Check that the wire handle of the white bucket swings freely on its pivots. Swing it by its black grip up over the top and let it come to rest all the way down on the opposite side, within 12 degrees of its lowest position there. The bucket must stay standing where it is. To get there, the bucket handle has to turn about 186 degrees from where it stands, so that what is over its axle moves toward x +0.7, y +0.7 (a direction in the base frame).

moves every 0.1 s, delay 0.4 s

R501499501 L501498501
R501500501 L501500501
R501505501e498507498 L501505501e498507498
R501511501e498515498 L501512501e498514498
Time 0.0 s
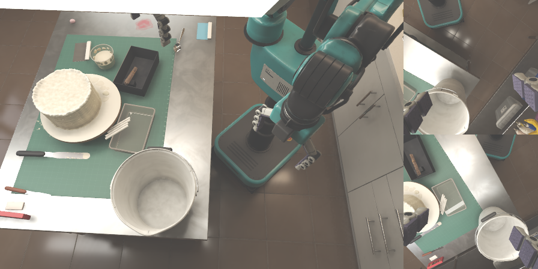C565 R469633385500600500567500426116e546595454 L547648309500600500567500426116e615592392

R501519501e498523498 L501519501e498522498
R501525501e498526499 L501525501e498526498
R501530501e499527499 L501529501e499527498
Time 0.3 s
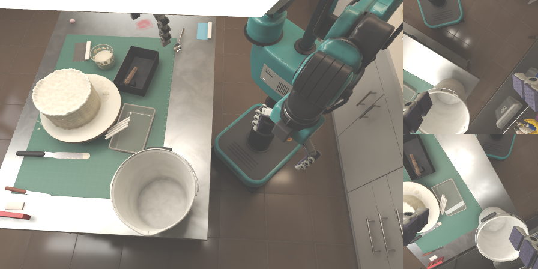C565 R469633385500600500567500426116e546595454 L547648309500600500567500426116e615592392

R501530501e500527500 L501530501e499527499
R501528502e499527499 L501528502e498527498
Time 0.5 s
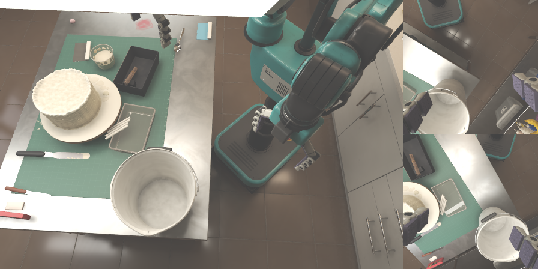C565 R469635385500600500567500426116e546597454 L547650309500600500567500426116e615593392

R501526502e498527498 L501526502e498527498
R501524501e498528498 L501524501e498527498
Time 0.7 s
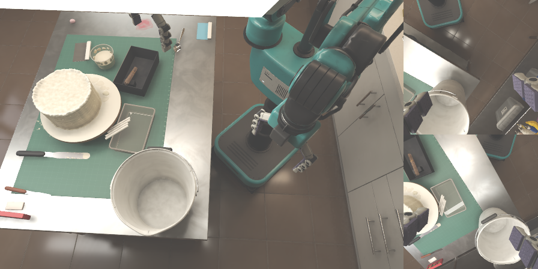C565 R469639385500600500567500426116e546601454 L547654309500600500567500426116e615598392

R501524501e497528498 L501524501e498527498
R501524501e497528498 L501524501e498527498
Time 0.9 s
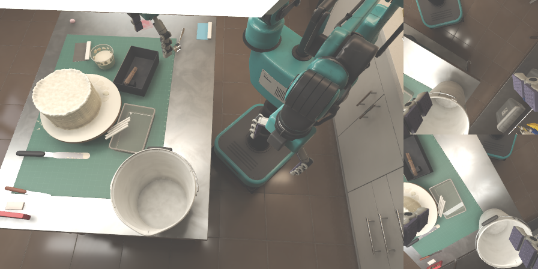C565 R469644385500600500567500426116e546605454 L547659309500600500567500426116e616602392

R501525501e498528498 L501525501e498527498
R501525501e498528498 L501525501e498527498
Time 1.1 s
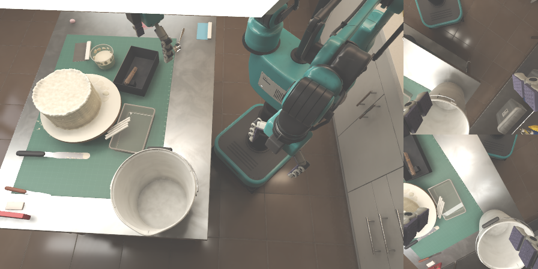C565 R469649385500600500567500426116e547609454 L547664309500600500567500426116e616606392

R501524501e498528498 L501524501e498527498
R501524501e498528498 L500524501e498527498
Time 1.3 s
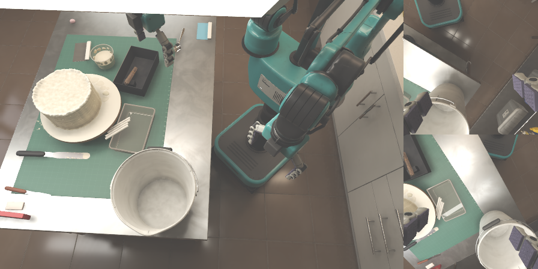C565 R469653385500600500567500426116e546614454 L547668309500600500567500426116e616611392

R501524501e498528498 L500523501e498527498
R501524501e498528498 L500524501e498527498
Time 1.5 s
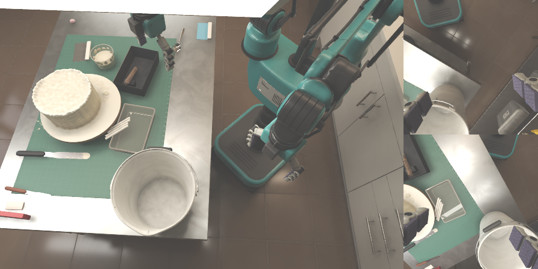C565 R469658385500600500567500426116e547618454 L547673309500600500567500426116e616615392

R501524501e498528498 L501524501e498527498
R501520501e497528497 L501521501e498527498
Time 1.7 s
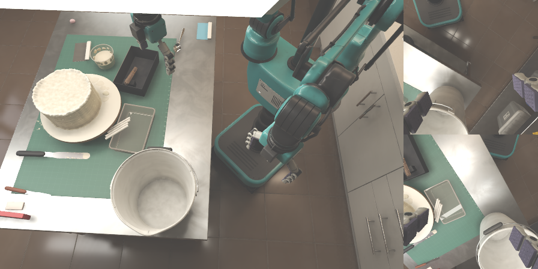C565 R469662385500600500567500426116e546623454 L547677309500600500567500426116e616620392

R501515501e496525497 L501515501e498523498
hold
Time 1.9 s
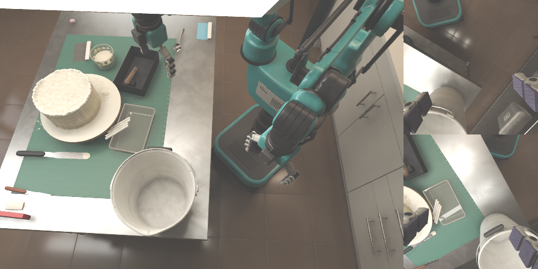C565 R469667385500600500567500426116e546627454 L547682309500600500567500426116e615624392

hold
hold
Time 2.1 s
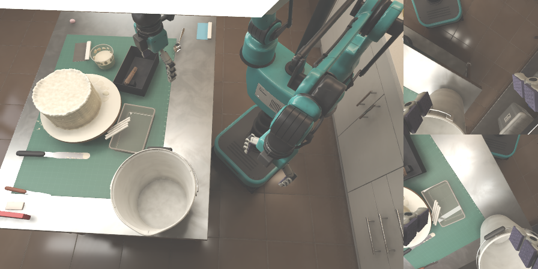C565 R469671385500600500567500426116e546632454 L547686309500600500567500426116e615629392

hold
hold
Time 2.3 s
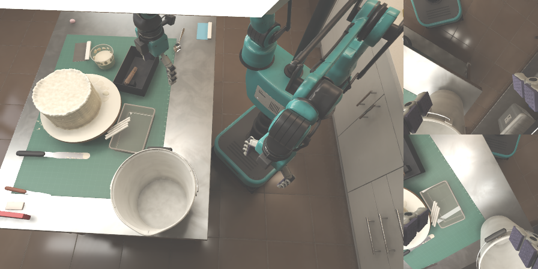C565 R469674385500600500567500426116e546636454 L547689309500600500567500426116e615633392

L493503508502498505494
L484508515505496511482
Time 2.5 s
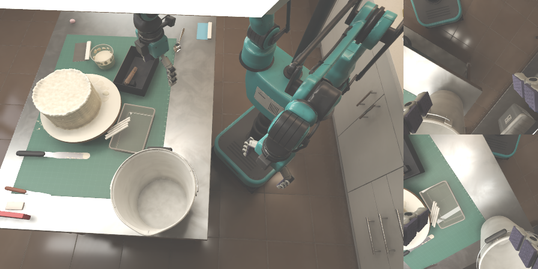C565 R469675385500600500567500426116e546638454 L547690309500600500567500426116e615634392

L472515524509494519500
L463519531512492525470
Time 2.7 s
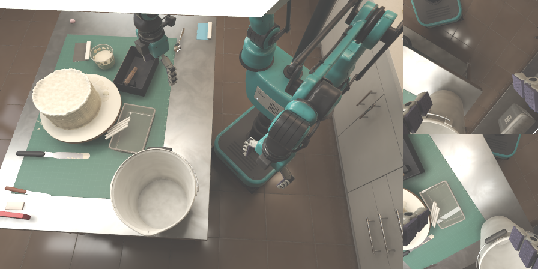C565 R469675385500600500567500426116e546638454 L547690309500600500567500426116e615634392

L456522536515490529500
L452524539516489532485
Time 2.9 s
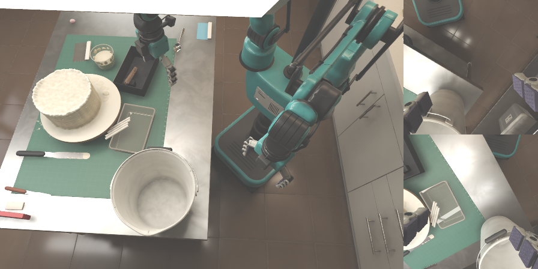C565 R469675385500600500567500426116e546638454 L546691310497600501568503426116e615634392

L449526540517489533500
L448526540517489534484
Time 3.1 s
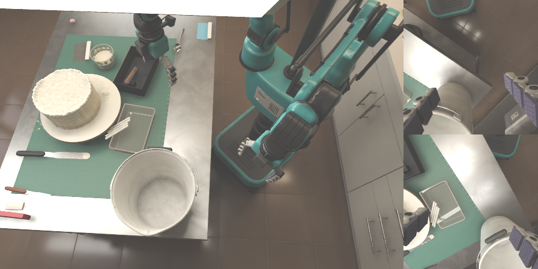C565 R469675385500600500567500426116e546638454 L541694314486599506569514429093e617634393

L448526539517489534500
L448526538517488534484
